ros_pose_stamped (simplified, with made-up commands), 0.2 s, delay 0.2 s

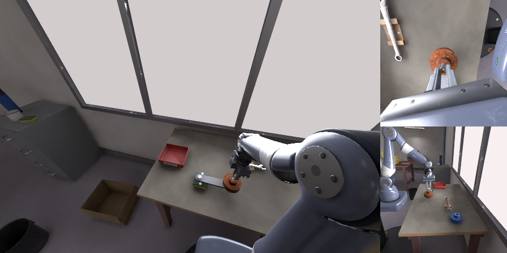R 403 51 140, 0 0 -100, -97 -24 0, 16. Base. Camera 23 177 706, 75 21 -62, 27 -96 0
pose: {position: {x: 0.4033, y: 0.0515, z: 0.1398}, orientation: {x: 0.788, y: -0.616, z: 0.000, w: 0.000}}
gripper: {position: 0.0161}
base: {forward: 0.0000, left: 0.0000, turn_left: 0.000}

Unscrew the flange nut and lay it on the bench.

pose: {position: {x: 0.4033, y: -0.0045, z: 0.1076}, orientation: {x: 0.788, y: -0.616, z: -0.001, w: 0.001}}
gripper: {position: 0.0000}
base: {forward: 0.0001, left: 0.0000, turn_left: 0.000}
